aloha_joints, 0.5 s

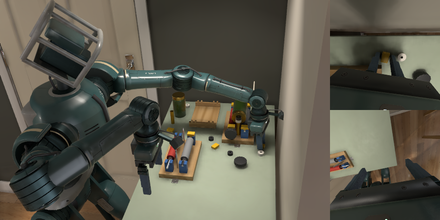R joints 133 51 -108 117 -60 93 -117, 363 -200 271, 0 -1 -100, 0 -100 1, 110. L joints 85 24 -103 34 100 -72 -4, 652 300 18, 9 -2 -100, -23 -97 0, 30. Torso joints 383. Base. Camera 635 -919 957, -25 81 -53, 97 23 -9
[1.477, 0.412, -1.792, 0.591, 1.745, -1.261, -0.068, 0.27, 2.313, 0.884, -1.890, 2.040, -1.047, 1.620, -2.050, 1.00, 0.383, 0.000, 0.000, 0.000]

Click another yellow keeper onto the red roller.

[1.474, 0.409, -1.790, 0.586, 1.745, -1.259, -0.070, 0.02, 2.313, 0.884, -1.890, 2.040, -1.047, 1.620, -2.050, 1.00, 0.383, 0.000, 0.000, 0.000]
